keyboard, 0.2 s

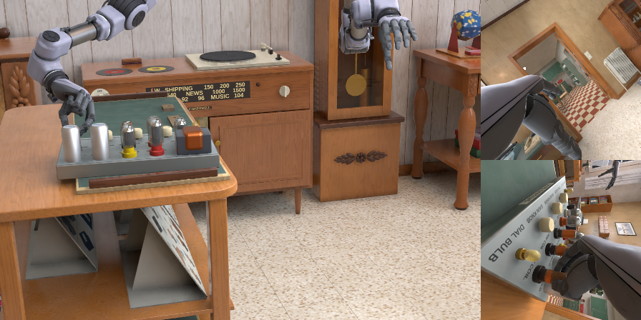R -425 473 1733, -2 67 -75, 100 0 -3, 15, tips 14 29 124, 21 58 125, 5 61 125, -12 43 56, -28 41 51. L 379 323 1837, 2 80 -60, 8 59 80, 96, tips 15 12 123, 26 -105 124, 5 -106 125, -16 -106 122, -40 -102 103. Base. Camera 573, -1 31 95, 100 2 0

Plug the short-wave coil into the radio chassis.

R> d1 f3 s1 x4 thumb -5 -30 13 index 1 14 6 middle 0 15 7
